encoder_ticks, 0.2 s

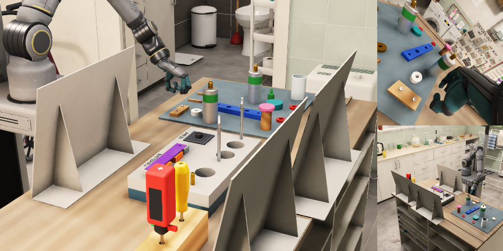R joints -84 33 -26 116 -49 27 111, 342 323 86, 0 0 -100, 100 -7 0, 8, tips 14 24 90, 15 52 91, 5 36 62. Torso joints 584. Base. Camera 1145 -1138 689, -43 81 -39, 89 46 -1
1093,2422,1757,3368,1489,2357,3307,8,14,24,90,15,52,91,5,36,62,584,0,0,2048

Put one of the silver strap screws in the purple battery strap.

1051,2489,1748,3354,1458,2310,3369,7,15,25,90,15,53,91,5,37,63,584,0,0,2048
